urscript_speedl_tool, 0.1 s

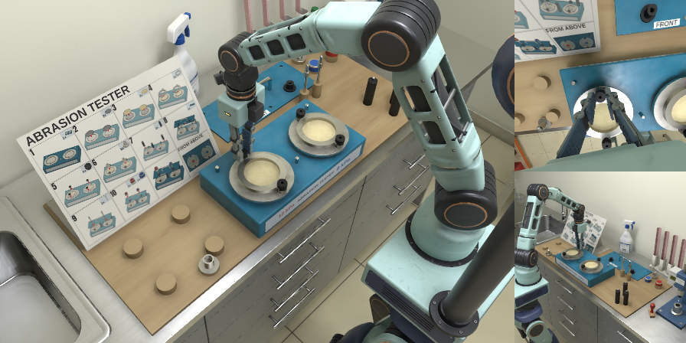R -24 862 798, 1 100 0, 61 0 79, 23. Base. Camera 1002, 1 76 65, 100 -1 0

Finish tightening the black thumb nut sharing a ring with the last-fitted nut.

speedl(in_tool([0.000, 0.000, 0.000, 0.01, -0.01, 1.87]), a=5)
rq_move(228)
set_base([0.000, 0.000, 0.00])
